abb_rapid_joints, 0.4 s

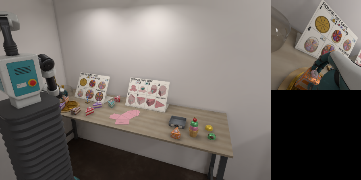R joints 16 14 66 -41 -90 97, 413 -497 80, -6 -29 -95, -15 -94 30, 33, tips 15 23 124, 24 70 125, 6 71 125, -10 42 56, -22 42 51. Torso joints 460. Base. Camera -1179 364 789, 56 -75 -36, -80 -60 -1
MoveAbsJ [16.2,14.3,66.2,-40.6,-89.5,97.2], vmax, fine, tool0;
g_MoveTo 32.7;
Set_thumb [15.2,22.8,123.9];
Set_index [24.3,70.2,125.3];
Set_middle [6.2,70.8,125.1];
Set_ring [-10.0,42.2,56.0];
Set_little [-21.8,41.7,50.8];
Set_torso [460.0];
Set_base [0.0,0.0,0.0];

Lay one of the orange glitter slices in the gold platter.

MoveAbsJ [16.2,13.6,63.0,-41.2,-87.2,99.6], vmax, fine, tool0;
g_MoveTo 17.9;
Set_thumb [16.9,41.3,119.5];
Set_index [22.9,60.4,123.1];
Set_middle [6.0,62.5,122.6];
Set_ring [-10.1,42.5,55.8];
Set_little [-21.4,41.7,50.7];
Set_base [0.1,0.1,0.0];
